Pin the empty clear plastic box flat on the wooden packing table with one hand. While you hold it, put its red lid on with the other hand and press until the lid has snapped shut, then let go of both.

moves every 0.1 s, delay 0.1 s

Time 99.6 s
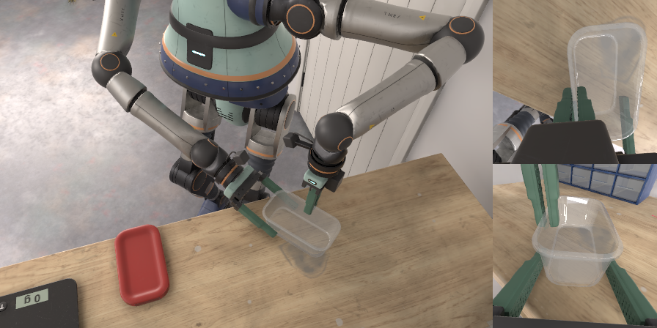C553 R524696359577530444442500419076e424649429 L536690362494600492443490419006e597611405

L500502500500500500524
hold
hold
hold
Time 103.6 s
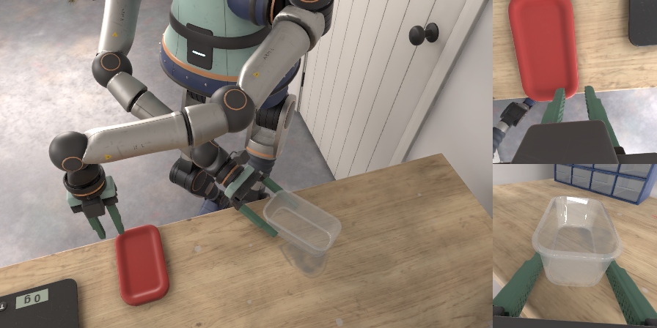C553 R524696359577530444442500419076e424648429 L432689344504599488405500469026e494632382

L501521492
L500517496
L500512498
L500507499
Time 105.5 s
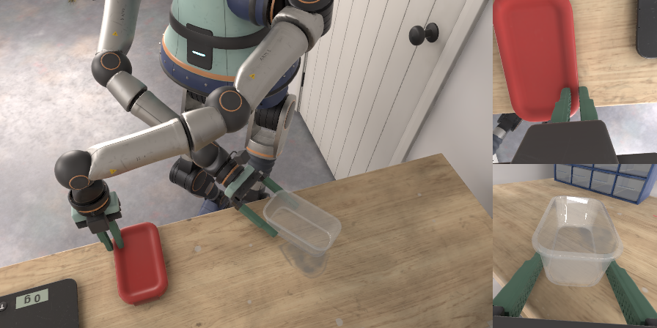C553 R524696359577531444441500419076e424648429 L433693341504599489405500468011e492634383

L505459496500489500500e501476495
L516461494500487500500
L532476495500488500500
L545492498501491499500
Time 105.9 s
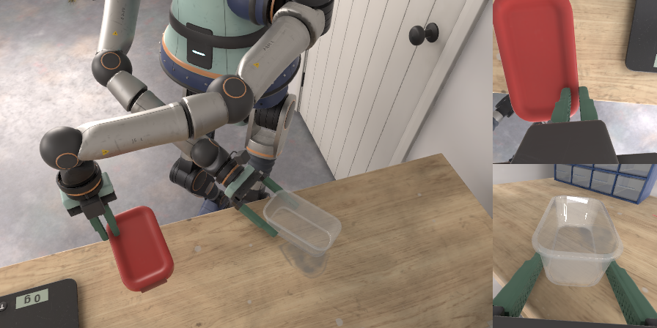C553 R524696359577531444442500419076e425647429 L437676339505599489412499452011e494625381

R500501499 L551500498501492499500
L552501498501491500500
L552501498501491500500e551507488
L553502498501491499500e551498491
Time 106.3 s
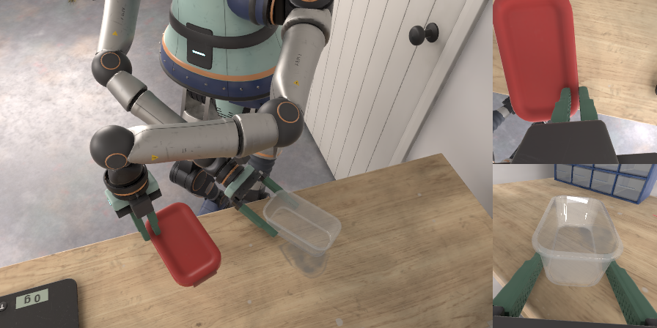C553 R524696359577531445442500419076e424648429 L459675338506599490420499441011e516630372

L553502498501492499500e550497495
L552501498501492500500e549497499
L552501498501491500500e550494503
L552501499500491499500e547494506
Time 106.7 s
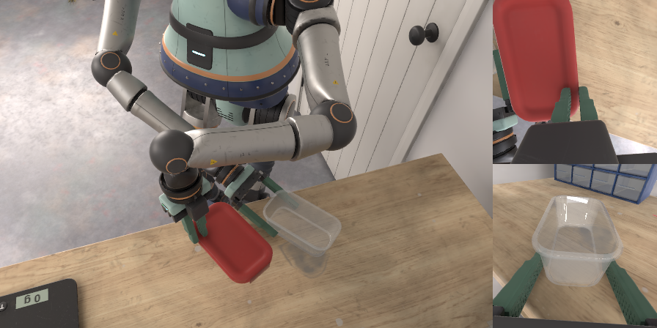C553 R524696359577531445442500419076e424647429 L482675338508599491428500431011e539630370

L551501503500491499500
L551501509501491500500
L544501520501492500500
L536502529501494499500
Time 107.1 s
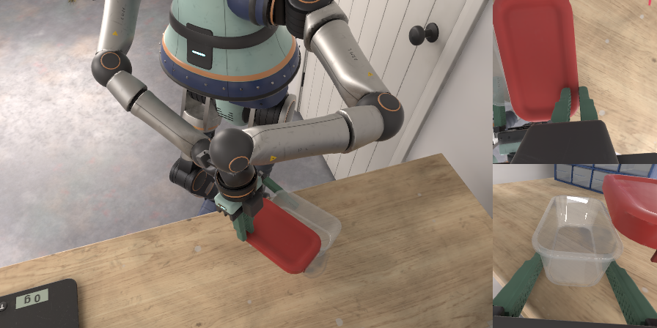C553 R524696359577531445442500419076e424647429 L504675341509599492438499421011e560628374

L526504528501496499500
L516506520501497500500
L508505511
hold
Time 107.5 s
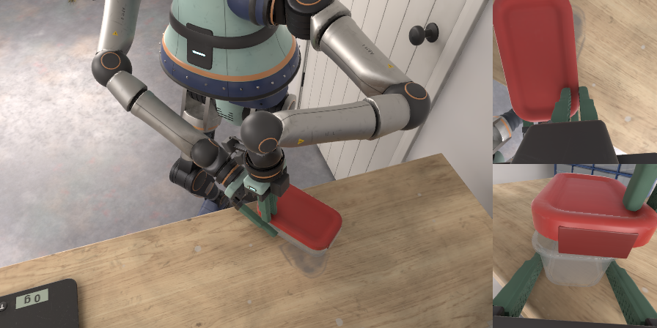C553 R524696359577531445442500419076e424647429 L514677351510599493443500418011e573628381

hold
hold
hold
L500507500502499496500
L501514500503498493500
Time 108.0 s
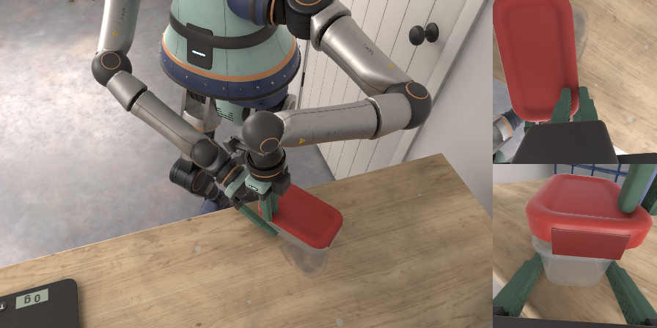C553 R524696359577531445442500419076e425647429 L514678352510599494443501418011e574628381

L501514500
L501510500501500499500
L503505500
L505501501
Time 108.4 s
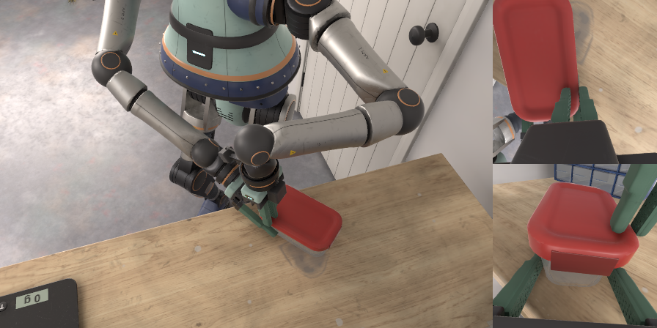C553 R524696359577531445442500419076e425647429 L514683352516599497444507417011e570631380

L506501501
L505501500
L503501500500499502500
L503500500499499503500
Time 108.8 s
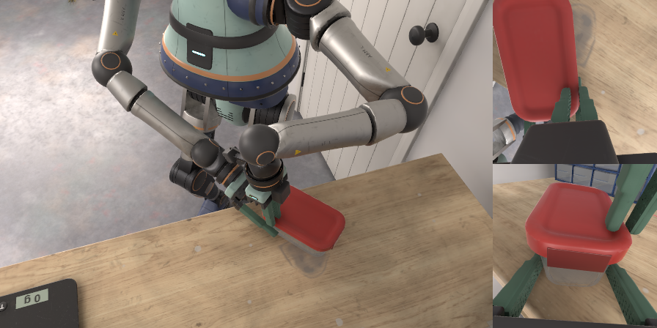C553 R525696359577531445442500419076e425647429 L516683352515599497444506417011e572630381

L502500500498500503500
L501500500498500503500
L499502500
L498504500
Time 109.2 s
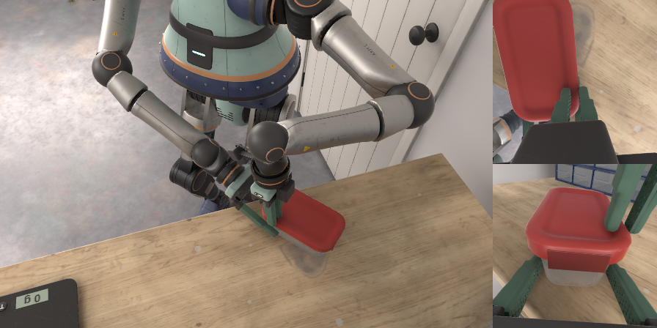C553 R525696359577531445442500418076e425648429 L516683352509599494444500417011e576630383

hold
hold
hold
L500500500500500500510
hold
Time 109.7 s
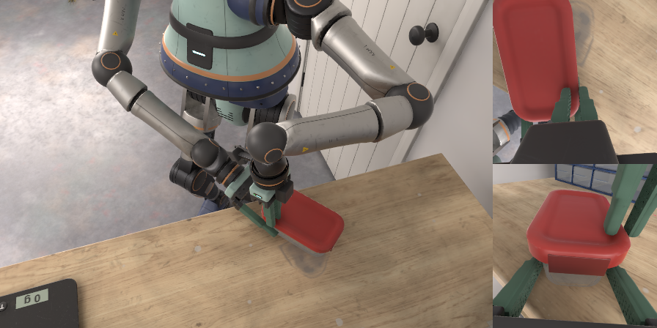C553 R525696359577531445442500419076e425648429 L516684352510599494444501417011e575630383

hold
hold
L503498500501499501500
L510492502501500502500
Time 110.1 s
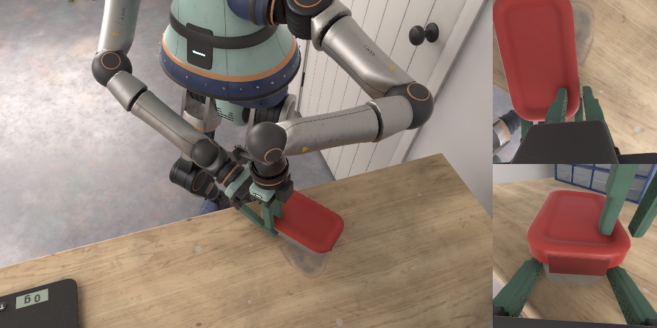C553 R525696359577531445442500419076e425647429 L516684352510599494444501417021e575630383

L522491504502500504500
L534496506504500507500
L534503506505500507500
L521508504503500504500
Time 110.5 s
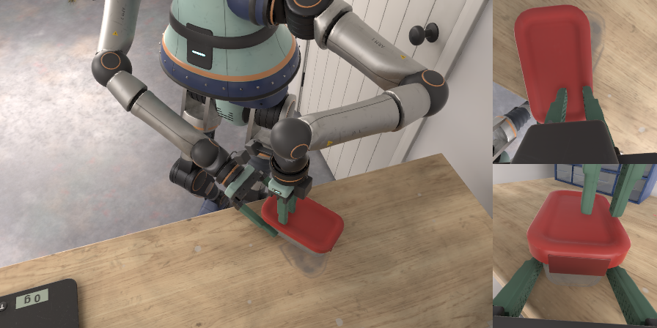C553 R524696359577531445442500419076e425647429 L525681354504600497444500417021e585627390

L508510502
L503509501
L502507500500500500500
L501509500
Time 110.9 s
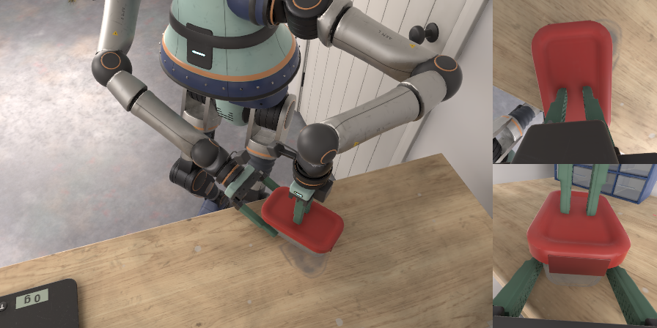C553 R524696359577531445442500419076e425647429 L531684355500600500444500417021e590625395

L501510500
L501510500
hold
hold
R500501499500500500510 L501505500501500500505
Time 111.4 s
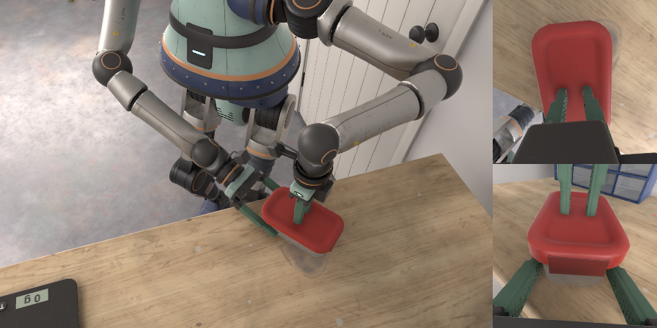C553 R524696359577531445442500419076e425648429 L531685355500600499444499417021e590625395

R500500499 L501500499
L499493497
R499498501 L496488494
R492495506 L491491488
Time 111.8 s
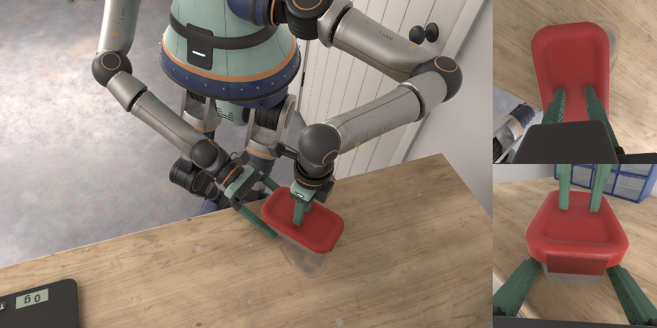C553 R524696359577532445442500419080e425648429 L530683354499600500444500417026e590625395

R484493510 L488497483e485503485
R480492514 L489501483
R477489517 L491502487
R474485519 L494504492
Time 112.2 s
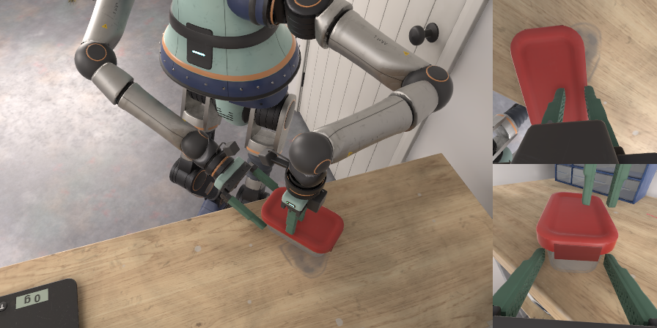C553 R517693364577532445442500419080e418641427 L526682348500600501444500417026e584626390

R473481520 L497506496
R478482517e476474503 L499507499
R484487512e483480503 L500507500
R492493506e492492502
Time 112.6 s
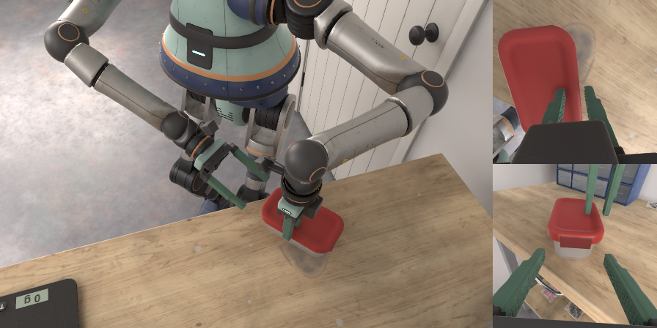C553 R506686372577532444442500419080e406629428 L525684346499600500444500417026e582627388

L501502500
hold
L500501500500500499474
R500500500
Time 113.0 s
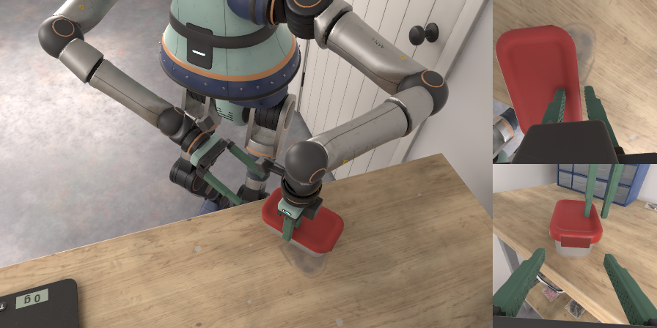C553 R505685373577532445442500419080e404627428 L525685346499600500444500417026e582628388

hold
hold
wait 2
L500500500
L501495500
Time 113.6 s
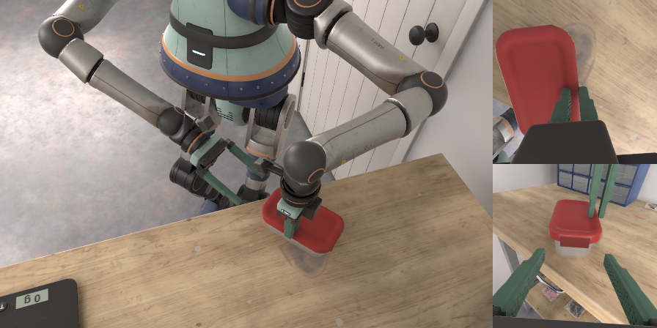C553 R505685373577532445442500419080e404627428 L525685346500600500444500417011e582628388

L501488500
L500482500
L499480500
L499486500
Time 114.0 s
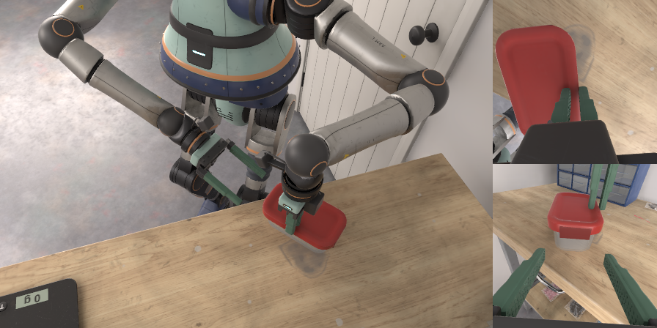C553 R505685373577532445442500419080e404627428 L525679346500600500444500417011e582627388

hold
hold
hold
L507500490
L515501480
